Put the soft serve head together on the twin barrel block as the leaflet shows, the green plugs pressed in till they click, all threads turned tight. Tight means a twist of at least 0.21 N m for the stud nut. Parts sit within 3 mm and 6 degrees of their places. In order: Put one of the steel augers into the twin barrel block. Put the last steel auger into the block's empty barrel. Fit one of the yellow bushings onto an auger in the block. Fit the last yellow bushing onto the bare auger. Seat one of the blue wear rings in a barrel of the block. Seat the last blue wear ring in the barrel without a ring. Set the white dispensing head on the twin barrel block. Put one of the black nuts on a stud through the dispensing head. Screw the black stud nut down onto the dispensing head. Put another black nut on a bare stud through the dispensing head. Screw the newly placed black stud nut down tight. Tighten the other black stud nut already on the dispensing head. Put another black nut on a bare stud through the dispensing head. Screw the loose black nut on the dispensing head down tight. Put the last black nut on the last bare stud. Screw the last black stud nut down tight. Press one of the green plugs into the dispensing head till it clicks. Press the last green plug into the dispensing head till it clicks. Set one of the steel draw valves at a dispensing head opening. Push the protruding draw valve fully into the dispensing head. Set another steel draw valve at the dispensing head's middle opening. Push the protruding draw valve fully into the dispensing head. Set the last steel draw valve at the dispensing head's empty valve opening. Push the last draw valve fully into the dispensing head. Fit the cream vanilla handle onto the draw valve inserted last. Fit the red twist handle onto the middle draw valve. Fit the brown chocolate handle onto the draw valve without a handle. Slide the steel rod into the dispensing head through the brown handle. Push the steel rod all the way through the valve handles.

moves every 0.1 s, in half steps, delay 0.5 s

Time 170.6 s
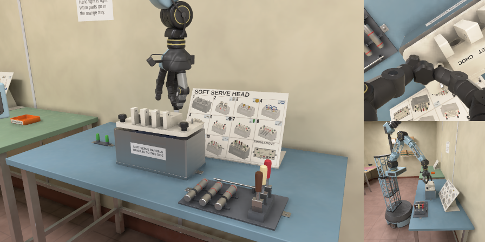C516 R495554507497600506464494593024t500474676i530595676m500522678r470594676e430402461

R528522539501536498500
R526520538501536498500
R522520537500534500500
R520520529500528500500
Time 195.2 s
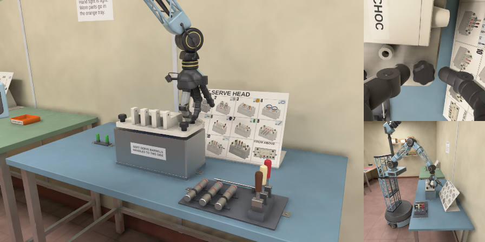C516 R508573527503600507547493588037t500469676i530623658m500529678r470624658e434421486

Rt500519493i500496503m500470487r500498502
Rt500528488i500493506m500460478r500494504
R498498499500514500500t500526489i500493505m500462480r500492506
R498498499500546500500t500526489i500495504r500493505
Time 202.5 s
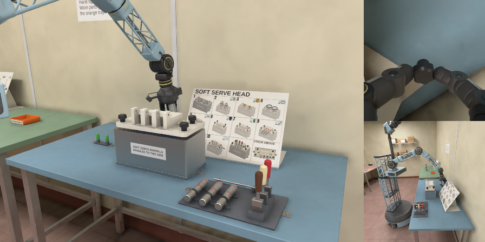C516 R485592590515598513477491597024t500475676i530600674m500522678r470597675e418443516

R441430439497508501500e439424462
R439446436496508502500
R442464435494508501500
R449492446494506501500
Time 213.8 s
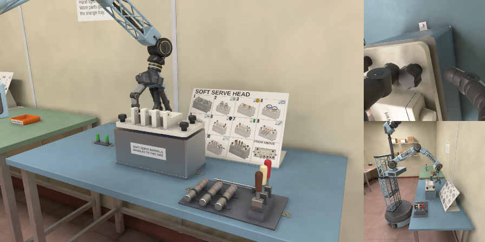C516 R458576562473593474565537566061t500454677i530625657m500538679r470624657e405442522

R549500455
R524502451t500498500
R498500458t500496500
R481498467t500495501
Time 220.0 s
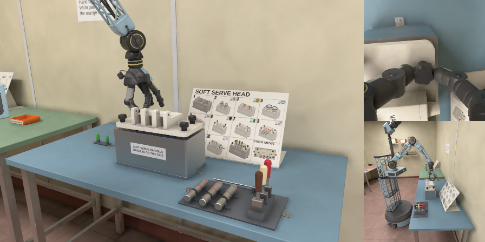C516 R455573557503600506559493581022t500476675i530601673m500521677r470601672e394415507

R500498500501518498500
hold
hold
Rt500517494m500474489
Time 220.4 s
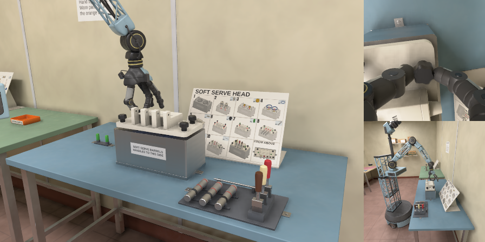C516 R455573557504600505571493570022t500475675i530595676m500521677r470595676e390416510

R501498498500502500500t500504499m500493498
Rt500499500m500500501
Rm500500499
Rt500500499m500500499
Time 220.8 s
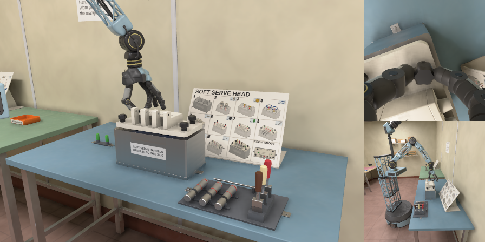C516 R455573557505600505579493561023t500475675i530594676m500521677r470594676e388417510

R501494498t500500499m500500499
R500474500t500497500m500503500
R495456504500498500500t500492500i500513494m500509500r500513494
R473462521500492500500t500491500i500517491r500519489
R448486538500486500500t500495500i500517490m500505500r500522486e460494508
R431516553499482497500i500516489r500516488e457510523
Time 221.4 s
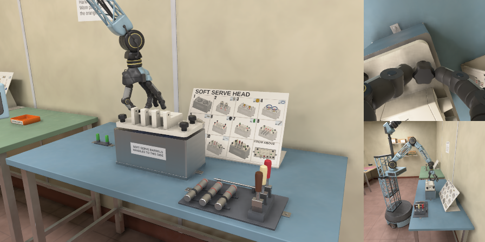C516 R455572557505600505580493560028t500473675i530594676m500524678r470594676e388416510

R427538556499482497500t500501501i500513490r500511491e465524530
R428554554500482500500i500509493r500506495e474532533
R429560552502484501500i500505496r500504497
R429560552503484499500
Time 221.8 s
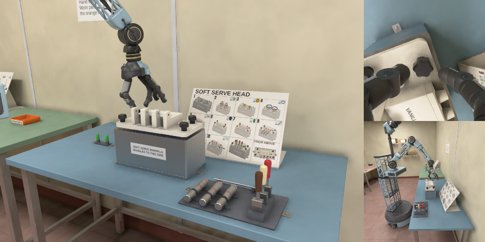C516 R452566559505600505578493563043t500466675i530608670m500532678r470609669e383413509

R429558552503482499500
R430558551503482499500
R430558551503482499500
R433558550503484499500
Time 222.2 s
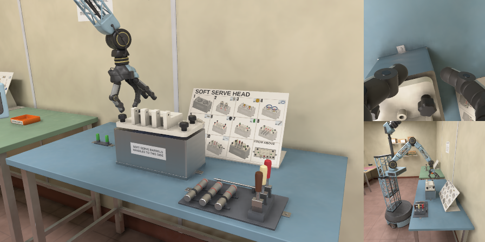C516 R437574571505600506569492572043t500466676i530623658m500532678r470623658e377419515

R437554548503484499500
R449542539503488499500
R462530526503490499500
R480516513
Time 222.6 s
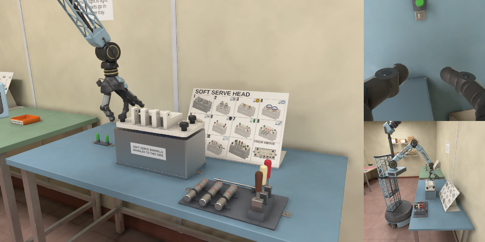C516 R422586581505600507559491580043t500466676i530624657m500532678r470625657e372427522

hold
hold
hold
hold
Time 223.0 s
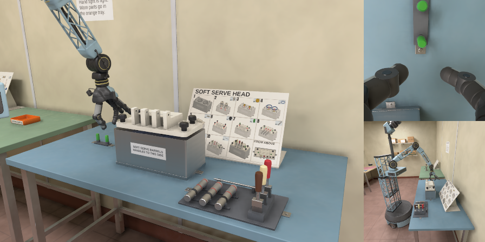C516 R410596591505600509551490585043t500466676i530624657m500532678r470625657e368435528

R496524502t500502500m500499500e493522512
R491548506t500506500m500495500e493540522
R491558506498500499500t500509500m500492500e500544523
R498546503t500511500m500490500e508536517
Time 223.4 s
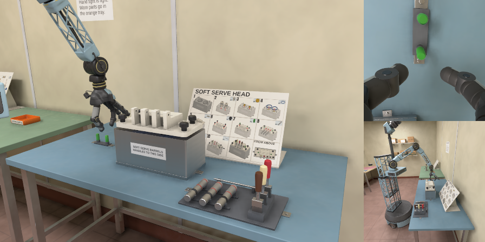C516 R408598592505599509549489586043t500466676i530624657m500532678r470625657e368436528

R501540498t500512500m500489500e510530514
R500536500t500511500m500488500e511528512
R499524502t500503499m500496499e506518509
Rt500501500m500499500e503506502
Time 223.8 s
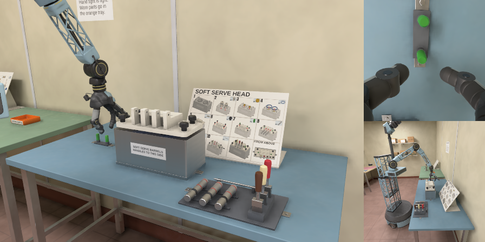C516 R407604592505599509550490586037t500469676i530624657m500529678r470625657e367442531

Rt500504498m500496498
R501500498t500507498i500496503m500491497r500496503
Rt500509497i500491507m500488496r500491507
Rt500508497
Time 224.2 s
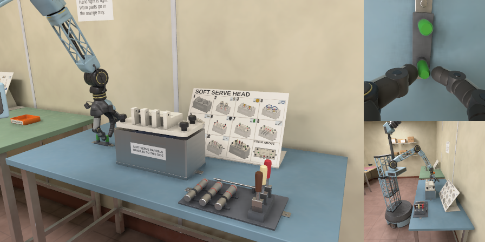C516 R407613593505599509550490586013t500481676i530624657m500517678r470625657e369447534

R500496500i500492506r500492506
R500478500i500492506m500489496r500492506
R503456499i500492505r500492505
R511442490i500492505r500492505
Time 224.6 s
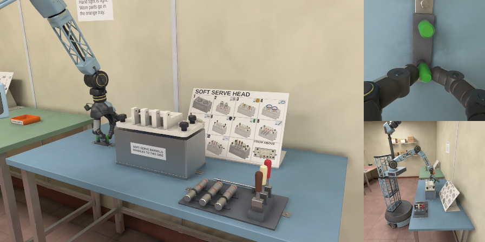C516 R407613593505599509550490586012t500482676i530623659m500517678r470623658e369447533

R522442481i500492505r500492505
R540438466i500492505r500492505e517446468
R555432454500500500500i500492504r500492504e529438461
R563426445e536434454
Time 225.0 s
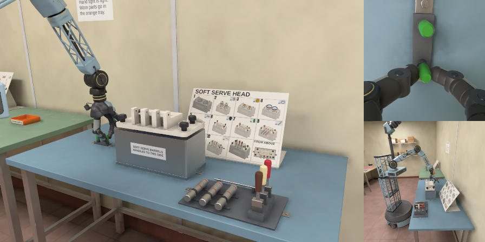C516 R407611593505599509550490586011t500482676i530612667m500517678r470613666e369446533

R564426443500500500500i500496501r500496502e535434451
R564426443500500500500i500497501r500497501e532438449
R566426444500500500500e530440448
R567426443500500500500e527442446
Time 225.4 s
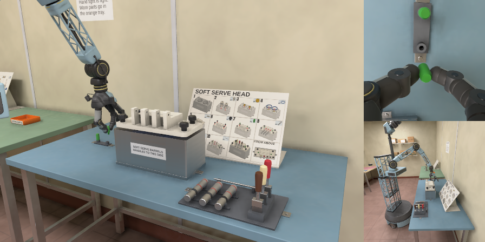C516 R413597588506599509550489586011t500482676i530601674m500517678r470601673e372432525

R567426443500500500500e525444445
R566426444501500498500e522448446
R566426444
R568432441
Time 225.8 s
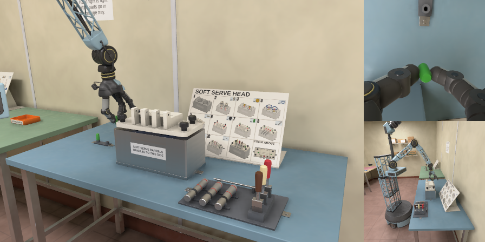C516 R426582576506599511549488586011t500482676i530596676m500517678r470595676e379419515

R573440440500500500500
R576462435
R582480429
R586492427501500498500e549492467
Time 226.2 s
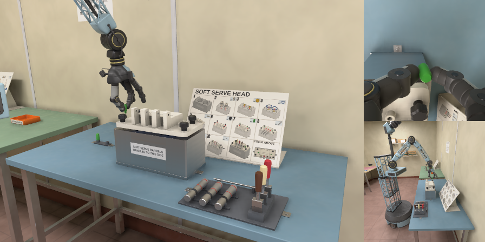C516 R440567565507599512549486586011t500482676i530595676m500517678r470595676e385407503

R587494425
R586494427501502498500
R586496427
R586500427501500498500
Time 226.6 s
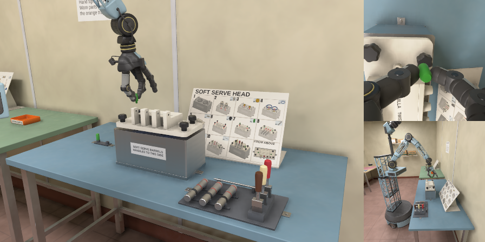C516 R455556552507599513549486586011t500482676i530595676m500517678r470595676e393401492

R585504426503500499500
R581514431e561512470
R575528436501500498500e559520478
R552540455501500498500e552524488
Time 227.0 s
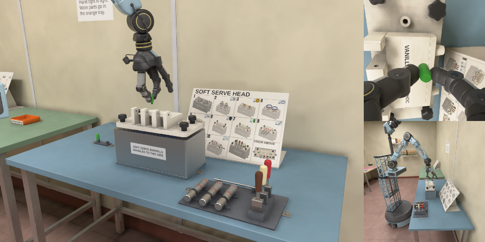C516 R473555537508599514549484586011t500482676i530595676m500517678r470595676e404401485

R531540473e541524495
R512526489
hold
R498500499
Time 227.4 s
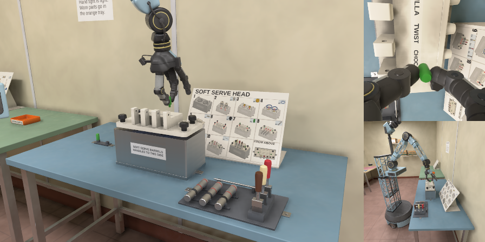C516 R491557522508599515549483585011t500482676i530595676m500517678r470595676e417403479

hold
hold
hold
R502514501501500503500
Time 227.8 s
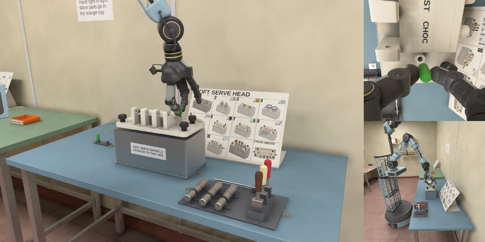C516 R497563517508598515549483585011t500482676i530595676m500517678r470595676e423406478

R503528502501500506500
R504530500
R500518500501498503500
R498512499
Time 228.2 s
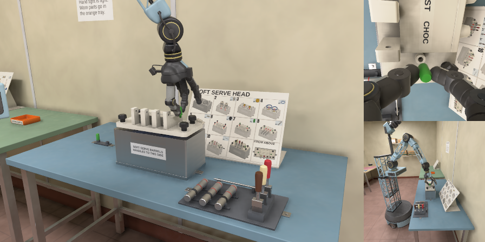C516 R497563517509598515549482585011t500482676i530595676m500517678r470595676e423406478

R500514500500500500500
hold
hold
hold
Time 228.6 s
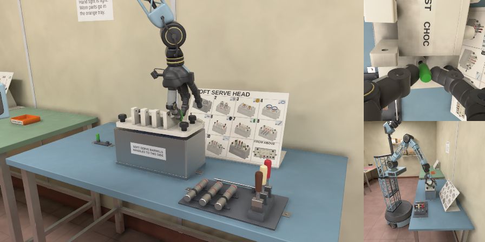C516 R497568517506599516550483585011t500482676i530595676m500517678r470595676e427410479

hold
R500504500t500513495i500504498m500479491r500504498
R500506500t500521490m500467483
R500508500t500524488i500502499m500463479r500502499
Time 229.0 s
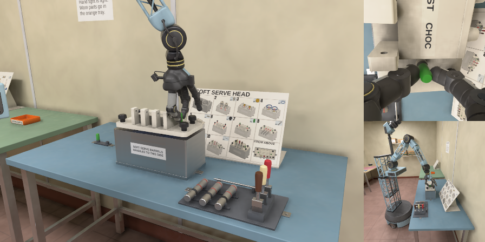C516 R497570517506599516549484585011t500483675i530595676m500517678r470595676e428410479

R500508500i500499501r500499501
R500512500t500524488i500498501m500462479r500498501
R500516500t500525488i500497501m500461478r500497501
R502518501i500498501r500498501
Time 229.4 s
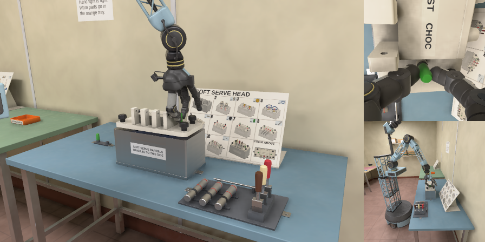C516 R497570517506599516549484585010t500483675i530597675m500516677r470597675e428411479

R500518500
hold
hold
R499504502
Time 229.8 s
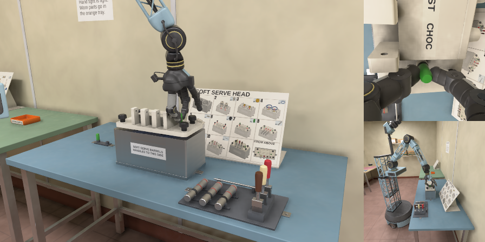C516 R497570517506599516549483585009t500484675i530597675m500516677r470597675e428411479

R499498502
R499496502
R499494502
hold
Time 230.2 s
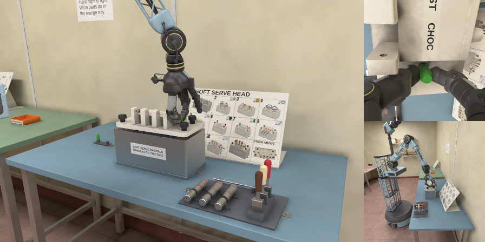C516 R497572517506599516549483585009t500484674i530595676m500516677r470595676e429412479

R500494500
hold
hold
Rt500514494m500480491
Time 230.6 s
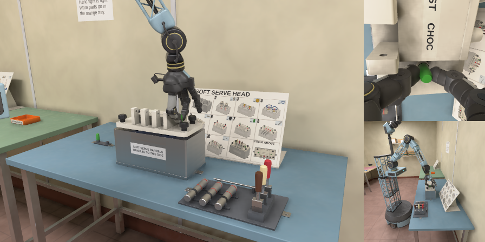C516 R497571517506599516549484585009t500484675i530595676m500516677r470595676e428411479

R500496500500502500500t500501500m500499500
Rt500499500m500501500
hold
Rt500500499m500500499
R500496500t500500499m500500499
R500474500t500496499i500502499m500504499r500502499
R497448501500498500500t500490500i500515492m500510500r500515492
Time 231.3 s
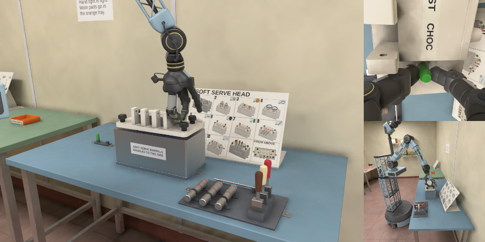C516 R497571517506599515550484585012t500482676i530595676m500517678r470595676e428411479

R490426505t500485500i500517491m500513501r500520489
R478422517i500516490m500510501r500519488e443460497
R455430538t500493501i500515489r500514489
R431446558497500501500i500512490r500510492
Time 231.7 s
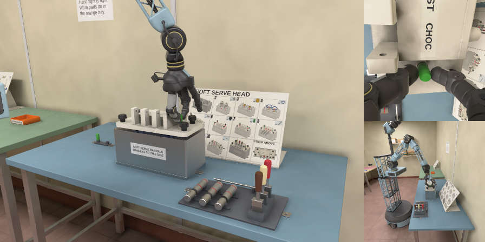C516 R497569517506599516550484585016t500480675i530595676m500519677r470595676e427410479

R414468569i500508493
R409488573497500501500i500504496r500503497
R409504573497500501500r500501499
R411512574
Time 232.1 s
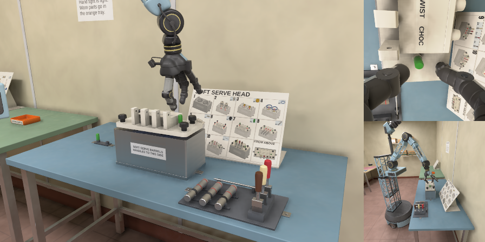C516 R492554521506599516549483585041t500466675i530616664m500531678r470617663e416402477

R411520574i500501500m500501500
R412528572497500501500e450514549
R413536571e453522553
R414544569e457526553
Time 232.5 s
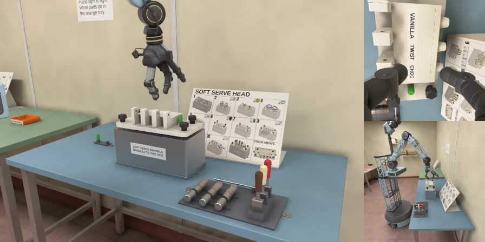C516 R474550535506599514549485586043t500465676i530624657m500531678r470624658e403398483

R419550565
R421554566500500500500
R419556565
R419558565500498500500
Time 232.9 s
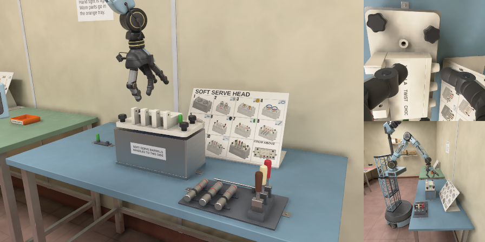C516 R456556550506599513550486586044t500465676i530625657m500532678r470625657e393401492

R420558563500498500500
R422558564499500502500
R422556564
R422556564500500500500e445554553
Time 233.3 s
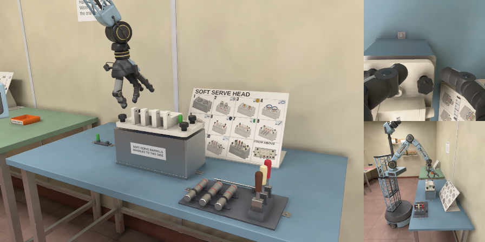C516 R439567564505599512550487586044t500465676i530625657m500532678r470625657e385408503

R420556563e440556550
R419558565498500499500e444558548
R423556563e449558544
R428552559e451556537
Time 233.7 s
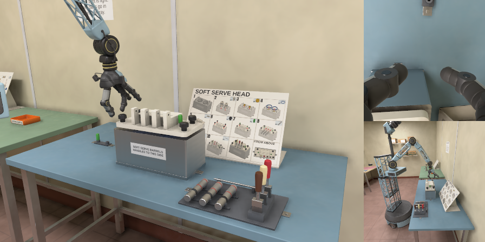C516 R425577576505599511550488586044t500465676i530625657m500532678r470625657e379415512

R440544547
R456532536
R478516519
R491504506
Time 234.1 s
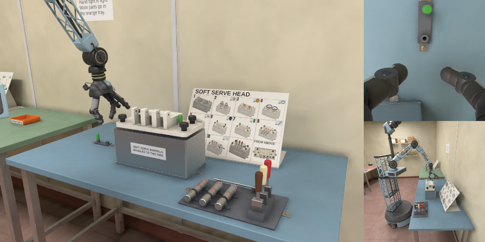C516 R406591590505599509550490586044t500465676i530625657m500532678r470624657e365430525

hold
hold
R494524506t500503499m500499500
R488546511500498500500t500506499m500495500
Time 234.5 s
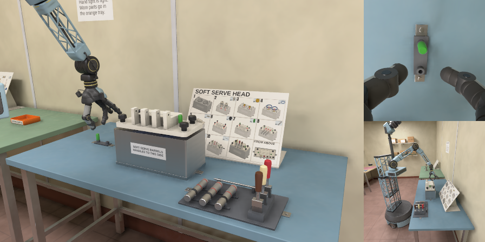C516 R396598598505599509550490586044t500465676i530625657m500532678r470624657e358438529

R489554510t500509500m500492500
R495546504t500511500m500490500
R500540500t500511500m500489500
R501538498t500512500m500489500
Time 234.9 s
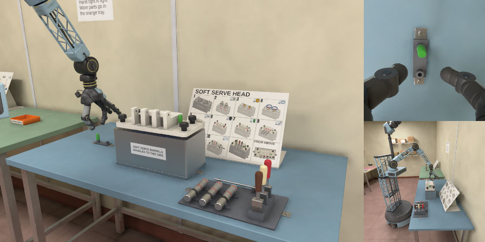C516 R396599599505599510550489586043t500465676i530625657m500532678r470625657e358439530

R500524500t500502499m500497499r500499501
Rt500505498i500497503m500493497r500495505
Rt500507497i500492506m500489495r500493506
Ri500491508m500490497r500493506
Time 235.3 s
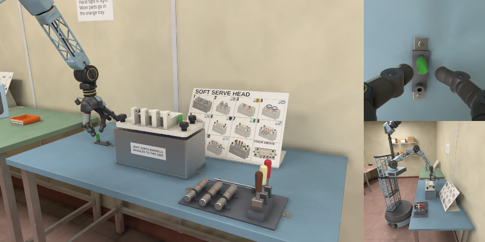C516 R394609600505599509549490586022t500476676i530625657m500522678r470624657e359447534

Ri500492506r500492506
Ri500492506r500492506
R500496500i500492505r500492506
R500476500i500492505r500492505
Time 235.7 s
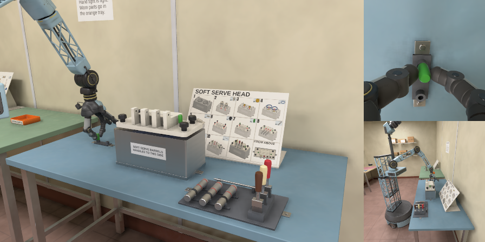C516 R394612600505599509549489586013t500481675i530623659m500517677r470622660e359449535

R502454497i500492505r500495503
R513444487i500492505
R526446474i500493504r500496502e507454478
R547446456
